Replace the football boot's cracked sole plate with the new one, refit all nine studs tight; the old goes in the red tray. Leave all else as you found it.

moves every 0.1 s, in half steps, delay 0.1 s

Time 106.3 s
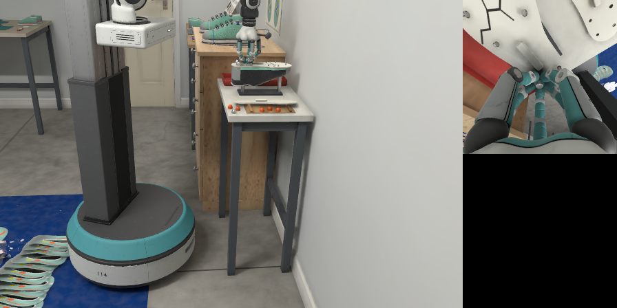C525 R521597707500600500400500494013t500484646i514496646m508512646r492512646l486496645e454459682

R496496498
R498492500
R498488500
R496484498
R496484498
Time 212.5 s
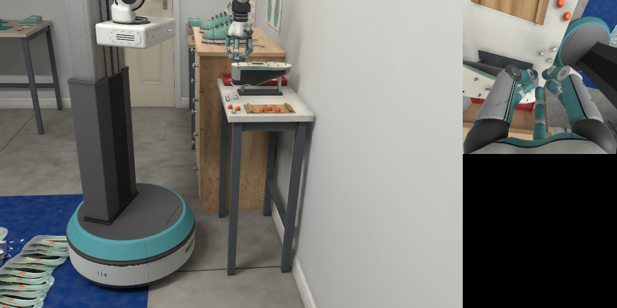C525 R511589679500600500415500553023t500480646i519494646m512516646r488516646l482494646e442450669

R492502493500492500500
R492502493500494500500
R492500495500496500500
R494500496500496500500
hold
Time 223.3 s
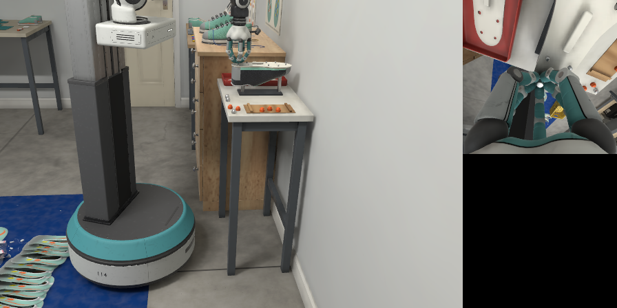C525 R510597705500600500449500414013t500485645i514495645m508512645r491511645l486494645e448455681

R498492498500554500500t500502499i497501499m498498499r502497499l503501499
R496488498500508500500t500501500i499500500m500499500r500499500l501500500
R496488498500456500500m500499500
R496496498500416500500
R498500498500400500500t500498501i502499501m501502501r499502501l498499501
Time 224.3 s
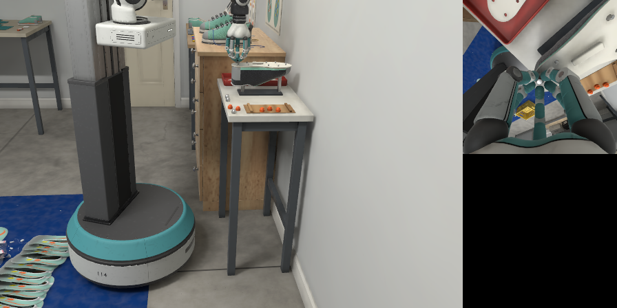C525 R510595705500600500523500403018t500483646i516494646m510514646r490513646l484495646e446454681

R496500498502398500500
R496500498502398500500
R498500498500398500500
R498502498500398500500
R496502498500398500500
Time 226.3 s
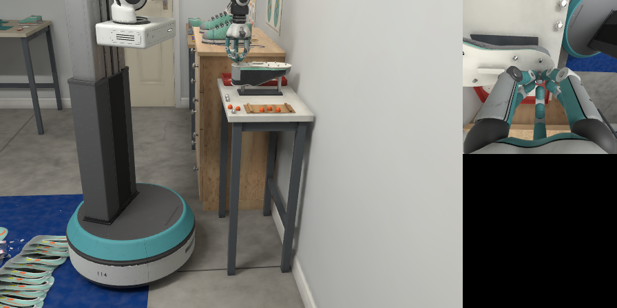C525 R510595705500600500418500557019t500482646i517495647m511514646r490514646l484495646e446454680

R496502498500398498500
R496502498500410500500
R498502498500448500500
hold
hold
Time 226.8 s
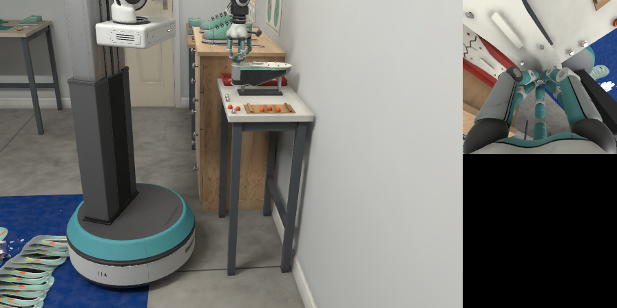C525 R510595705500600500401500489019t500482646i517495647m511514646r490514646l484495646e446454681

R496506498i499500499
R496510498500508500500t500503500i497501499m498497500r502497500l503501500
R496506498500544500500t500506497i491503495m495493496r505493496l507502496
R496502500502582500500t500501500i499500500m499500500r499500500l500500501
R496502498502598500500t500503498i496501498m496496497r503495497l505501497
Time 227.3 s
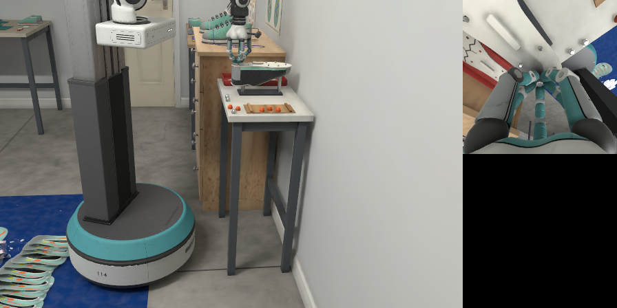C525 R510596705500600500400500503015t500485646i514495646m510512646r491513646l485496646e447454681

R498502498500602500500t500504498i495502497m496496497l506501497
R498502498500602500500
R496502498500602500500r503496498
R496502498500602500500i496502498m498497498
R498504498500602500500i497502499r502495498
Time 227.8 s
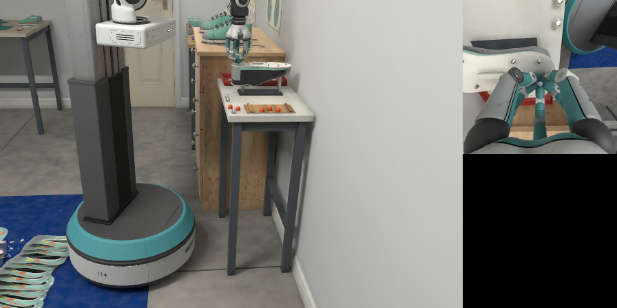C525 R510596705500600500453500588011t500486645i512496644m508511644r492511645l487496645e447454681

R498504498500602500500m498497499
R496504498500602500500
R496504498500602500500
R498504498500602500500
R498504498502602500500i498502499r502495497
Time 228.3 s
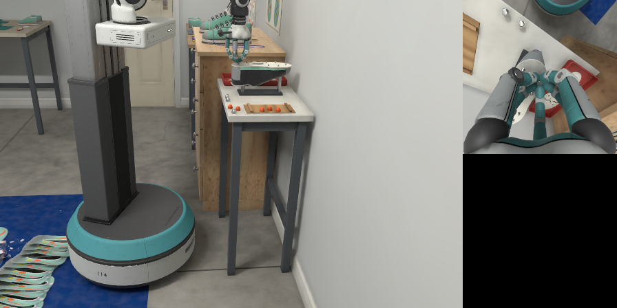C525 R510596705500600500537500593010t500487645i512496644m508510645r492511645l488496645e447454681

R496504498502602500500
R496504498500602500500l504501498
R496506498500602500500
R496506498500602500500
R496504498500602500500r502496498
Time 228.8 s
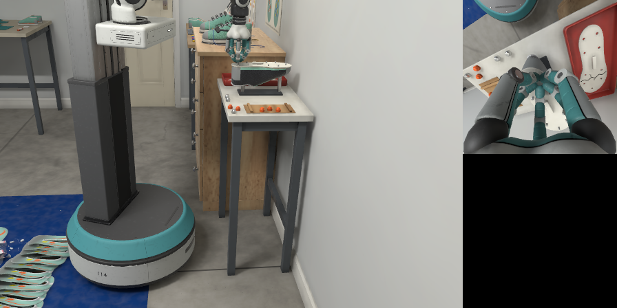C525 R510596705500600500598500522010t500487645i512496644m508510645r492510645l488496645e447454681

R496504498500602500500
R496506498500602500500
R496506498500602500500
R496504498500602500500
R496504498500602500500
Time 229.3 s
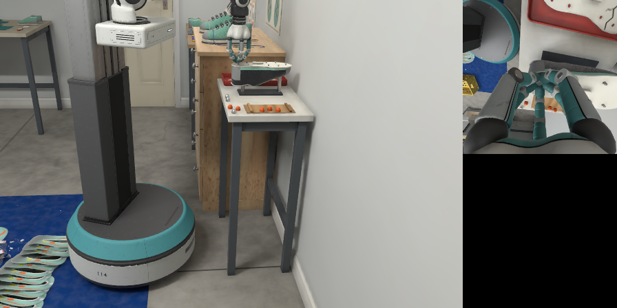C525 R510596705500600500573500432010t500487645i512496644m508510645r492510645l488496645e447454681

R496506498500602500500r502496497
R496506498500604500500
R496504498500604500500
R496506498500602500500l504500498
R496506498500602500500r502496498
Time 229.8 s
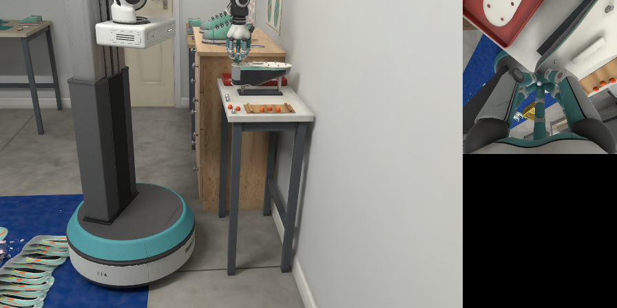C525 R510596705500600500485500401010t500487645i512496644m508510645r492510645l488496645e447454681

R496504498500602500500m498497498
R496504498500592500500i499501500m499498499r501497499l503500499
R498500498500554500500t500501500m500499500r500499500l501500500
R498496498500508500500t500499500i501500500m500501500r500501500l499500500
R498496498500456500500m500501500
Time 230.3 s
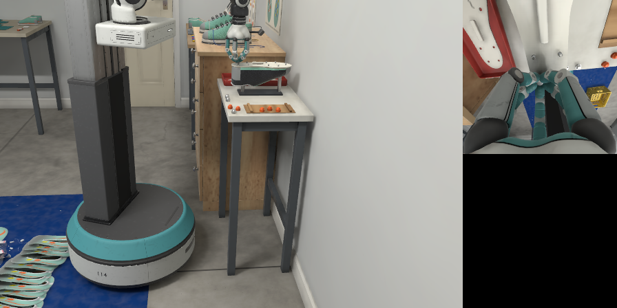C525 R510596705500600500418500443011t500486645i512496645m508510645r492511645l487496645e447454681

R496496498500416500500
R496496498500400500500
R496498498500398500500t500499500i501500500m501501500r499501500l499500500
R498500498500398500500t500498501i502499501m502502501r498502501l498499501
R498502498502398500500t500497501i503499501m502503501l497499501
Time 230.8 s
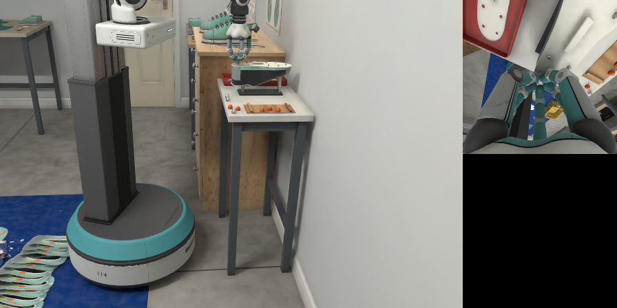C525 R510595705500600500475500403012t500486645i513496644m508511645r492511645l487496645e446454681

R498502498502396500500t500498501i503499502r498502501l497499501
R496500498500398500500l498499501
R496500498500398500500t500499501r499501501
R498500498500398500500
R498500498500398500500i501500500
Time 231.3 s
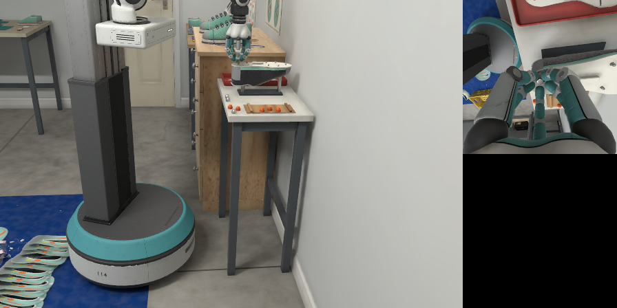C525 R510595705500600500566500425019t500483646i516495646m510514646r490514646l484494646e446454680

R498500498500398500500
R496500498500398500500
R496500498500398500500
R498502500500398500500
R498502500500398500500
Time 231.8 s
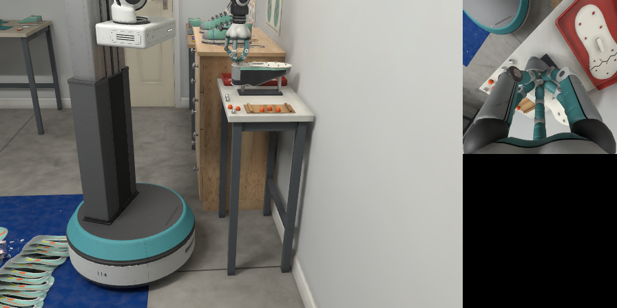C525 R510595704500600500599500512019t500482647i517495646m510514646r490514647l483494646e446454680

R498500498502398500500
R496500498502398500500
R496500498500398500500
R498500498500398498500
R498500498500398498500
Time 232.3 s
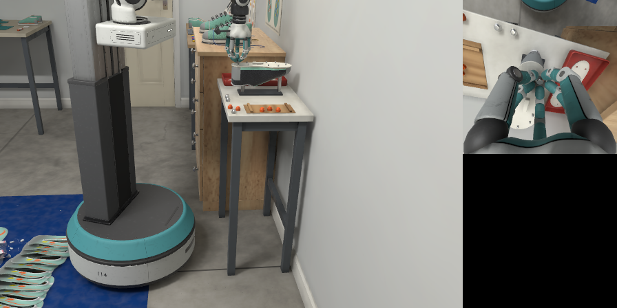C525 R510595705500600500547500588019t500482647i517495646m510514646r490514647l483494646e446454680

R496500498500398500500
R496500498500398500500
R498502498500398500500
R498502498500398500500
R496500498500398498500
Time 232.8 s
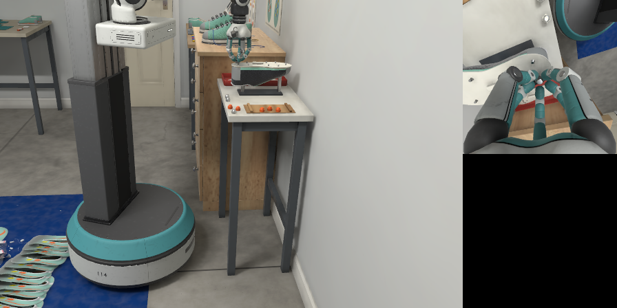C525 R510595705500600500454500589019t500482647i517495646m510514646r490514647l483494646e446454680

R496500498500398498500
R496500498500398500500
R498502498500398500500
R498504498500410500500
R498502498500448500500
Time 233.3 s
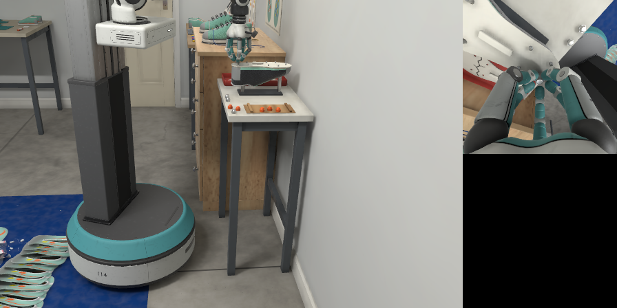C525 R510595705500600500400500503019t500482647i517495646m510514646r490514647l483494646e446454681

hold
hold
R496506498t500501500
R496510498500508500500t500504500i496501500m498497500r502497500l503501500
R496508498500544500500t500506497i492503496m495494496r505493496l507503496
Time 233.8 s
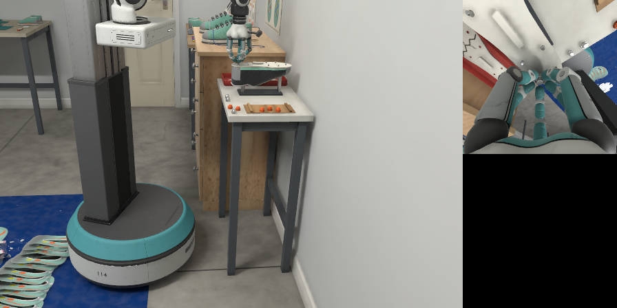C525 R510596705500600500401500489019t500482647i517495646m510514646r490514647l483494646e447454681

R498502498500582498500t500501500i499500500m500500501r501499500l500501500
R498502498500598498500t500502499i498501499m499498499r502497498l502501499
R498502498500602500500t500505498i494502497m496495497r504493496l506501497
R498502498500602500500
R498502498500602500500r504492496
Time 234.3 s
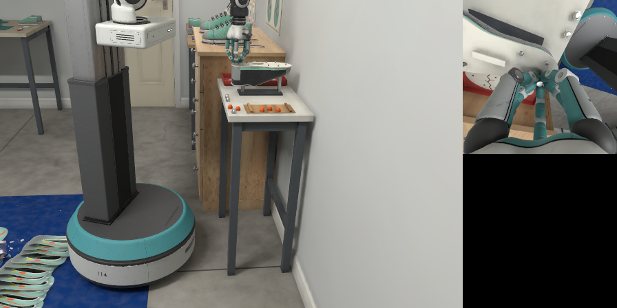C525 R510596705500600500417500556014t500485646i514495646m509512646r491513646l486496645e447454681

R496502498502602500500i496502498l505501498
R498502498500602500500
R498502498500602500500l504501498
R496502498500602500500
R496502498500602500500m496496497r503493496
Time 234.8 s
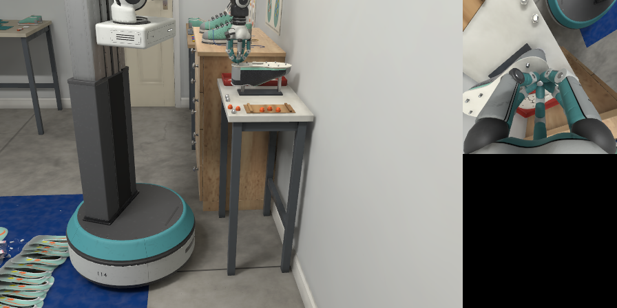C525 R510596705500600500499500600012t500486646i513495645m509511645r492512646l487496645e447454681

R496504498500602500500i496503498
R496504498500602500500t500504498m496497498
R496504498500602500500r503495497
R496504498500602500500
R496504498500602500500
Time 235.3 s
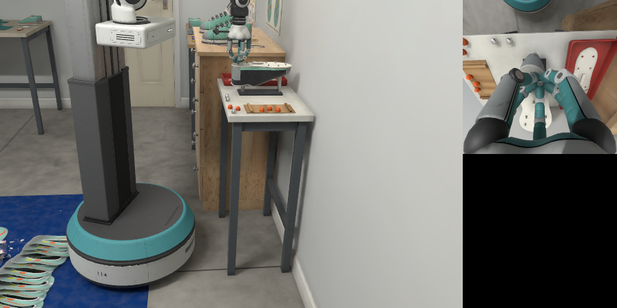C525 R510596705500600500582500557010t500486646i513496645m508510645r492511645l487496645e447454681

R496504498500602500500
R496504498500602500500m498498499
R496504496500602500500t500504498
R496504496500602500500
R496504498500602500500r503496498l504500499
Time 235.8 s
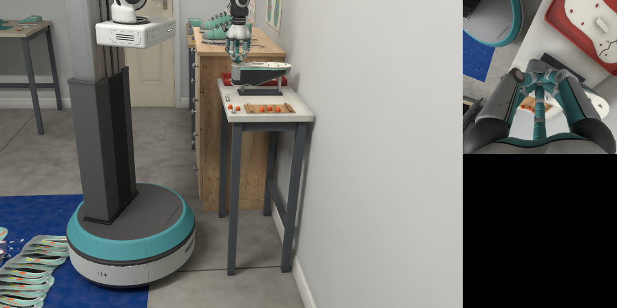C525 R510596705500600500594500465010t500487646i513496645m507510645r492510645l487496645e447454681

R496504498500602500500
R496506498502602500500
R496506498502602500500i495502497
R496506498500602500500
R496506498500602500500
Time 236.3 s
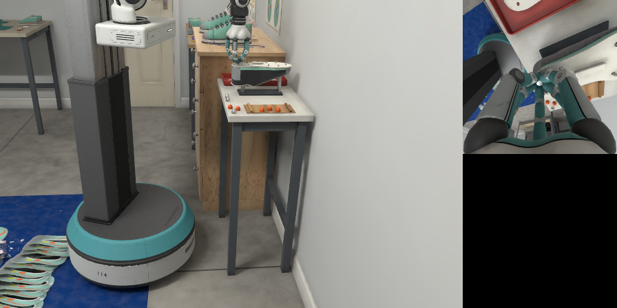C525 R510596705500600500524500403010t500487646i512496645m507510645r492510645l488495645e447454681

R496506498500602500500i497502498l504500498
R496506498500604500500
R496506498500602500500
R496504498500592500500t500503498i498501499m499499499r502497498l503500498
R496500498502556500500t500501500i499500500m499500500r501499500l501500500
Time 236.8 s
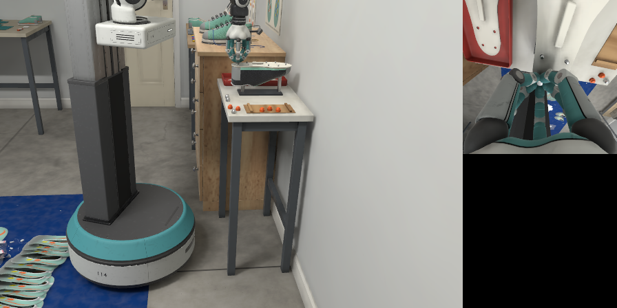C525 R510596705500600500433500425010t500487646i512496644m507510645r492510645l488495645e447454681

R496496498502508500500t500499500i501500500m500501500r500501500l499500500
R496496498500454500500r499501500
R496496498500416500500t500499500m501501500l499500500
R498496498500400500500t500499500i501500500r499501500l498499500
R498498498500398500500t500499500l499499500
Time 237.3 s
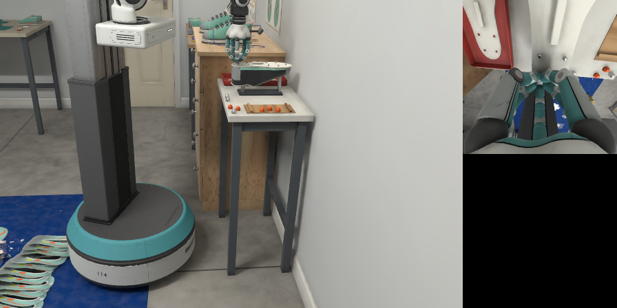C525 R510595705500600500440500420012t500486646i513496645m508511645r492511646l487495645e446454681

R498500498500398500500t500498500m501501500r499501500l499500500
R498502498500398500500i502499501m501502501r499502500l498500501
R496502498500398500500t500498500i503499501m502502501r499502501
R496500498500398500500m502502501
R498500498500398500500t500499501i502499501m501502501r499501501l498500501
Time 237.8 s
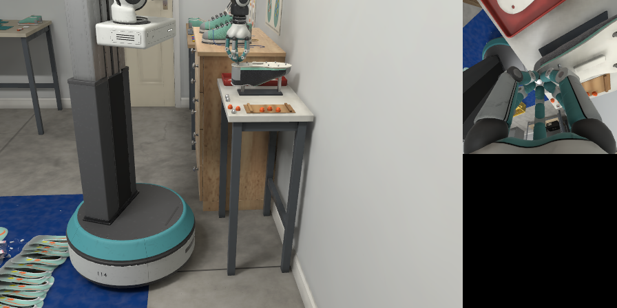C525 R510595705500600500532500405016t500483646i515495645m509513645r490513646l485495646e446454681

R498500498502398500500
R496500498502398500500
R496500498500398500500
R498500498500398500500
R498502498500398500500
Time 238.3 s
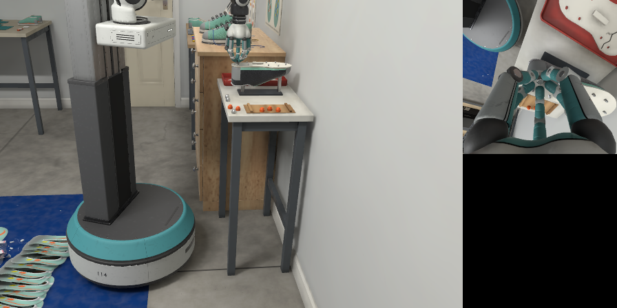C525 R510595705500600500596500473019t500482647i517494646m510514646r490514647l483495647e446454680

R498502498500398498500
R496500498500398498500
R496500498500398500500
R498500500500398500500
R498500500500398500500
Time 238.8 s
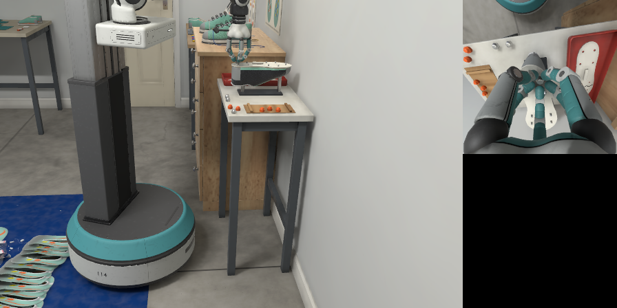C525 R510595704500600500577500564019t500482647i517494646m510514646r490514647l483495647e446454680

R496500498500398500500
R496500498500398500500
R498500498500398500500
R498502498500398500500
R498502498500398500500
